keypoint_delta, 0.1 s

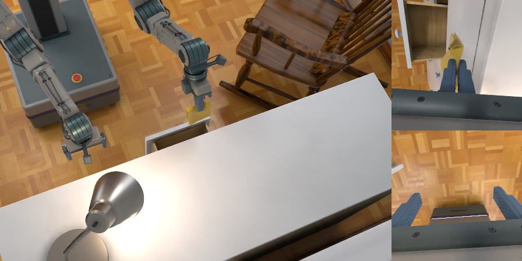R -236 1556 559, 0 100 0, -92 0 -39, 110. L 130 1347 642, 16 92 -37, 35 -40 -84, 4. Camera 2216, 8 92 38, 100 -9 0

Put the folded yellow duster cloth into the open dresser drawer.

R500500500500500500500500500 L509493491480520542483509537
